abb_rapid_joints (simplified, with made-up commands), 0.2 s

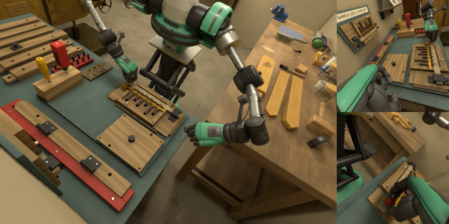R joints 98 47 -108 116 111 -47 -50, 362 -36 881, 1 -1 -100, -26 97 -1, 14, tips 15 31 124, 24 60 125, 6 60 126, -10 43 56, -22 42 51. L joints 64 59 -35 61 107 -99 -49, 504 403 989, -28 -23 -93, -57 82 -3, 12, tips 18 -28 107, 18 -66 108, 7 -44 74, -10 -40 66, -21 -39 59. Torso joints 251. Base. Camera 907 410 1515, -61 -20 -77, -54 82 21
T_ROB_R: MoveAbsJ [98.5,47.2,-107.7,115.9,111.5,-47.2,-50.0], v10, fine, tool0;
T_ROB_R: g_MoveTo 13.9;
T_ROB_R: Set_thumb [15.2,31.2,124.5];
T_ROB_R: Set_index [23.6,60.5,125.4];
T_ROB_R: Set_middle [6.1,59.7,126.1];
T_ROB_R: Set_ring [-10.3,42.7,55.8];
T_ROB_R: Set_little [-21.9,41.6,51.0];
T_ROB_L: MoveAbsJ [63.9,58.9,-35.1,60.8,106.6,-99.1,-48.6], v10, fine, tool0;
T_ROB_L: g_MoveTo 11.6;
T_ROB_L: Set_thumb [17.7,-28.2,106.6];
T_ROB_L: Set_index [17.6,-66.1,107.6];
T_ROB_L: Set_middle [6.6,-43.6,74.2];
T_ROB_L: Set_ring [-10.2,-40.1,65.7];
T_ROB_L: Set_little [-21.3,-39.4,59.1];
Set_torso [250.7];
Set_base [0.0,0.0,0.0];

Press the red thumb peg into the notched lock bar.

T_ROB_R: MoveAbsJ [97.9,46.9,-108.0,115.7,110.9,-46.7,-50.1], v30, fine, tool0;
T_ROB_R: g_MoveTo 0.1;
T_ROB_R: Set_thumb [16.0,44.4,120.5];
T_ROB_R: Set_index [22.5,54.4,123.5];
T_ROB_R: Set_middle [5.8,52.7,123.2];
T_ROB_R: Set_ring [-10.6,42.2,56.2];
T_ROB_R: Set_little [-21.1,40.7,51.9];
T_ROB_L: MoveAbsJ [64.0,58.9,-35.1,60.7,106.6,-99.1,-48.6], v10, fine, tool0;
T_ROB_L: g_MoveTo 12.1;
T_ROB_L: Set_thumb [17.7,-28.0,107.2];
T_ROB_L: Set_index [17.6,-65.4,108.4];
T_ROB_L: Set_middle [6.6,-43.7,74.0];
T_ROB_L: Set_ring [-10.2,-40.0,65.6];
T_ROB_L: Set_little [-21.6,-39.4,58.4];
Set_base [0.0,0.1,0.0];
